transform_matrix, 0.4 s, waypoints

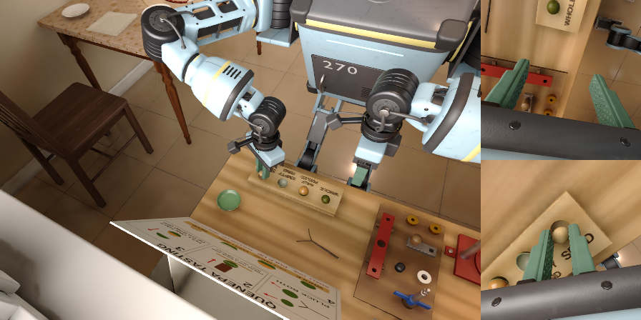R 401 -150 42, 8 -5 -100, -50 -87 0, 19. L 376 90 175, -1 0 -100, -100 0 1, 70. Base. Camera 828 74 743, -50 -34 -80, -47 88 -8
right matrix: 0.863 -0.500 0.075 0.401 -0.498 -0.866 -0.046 -0.150 0.088 0.002 -0.996 0.042; gripper: 0.019
left matrix: 0.002 -1.000 -0.009 0.376 -1.000 -0.002 -0.001 0.090 0.001 0.009 -1.000 0.175; gripper: 0.070
base: 0.000 0.000 0.000

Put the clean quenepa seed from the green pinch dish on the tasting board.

right matrix: 0.862 -0.500 0.077 0.402 -0.498 -0.866 -0.047 -0.150 0.090 0.003 -0.996 0.032; gripper: 0.034
left matrix: 0.002 -1.000 -0.009 0.376 -1.000 -0.002 -0.001 0.089 0.001 0.009 -1.000 0.175
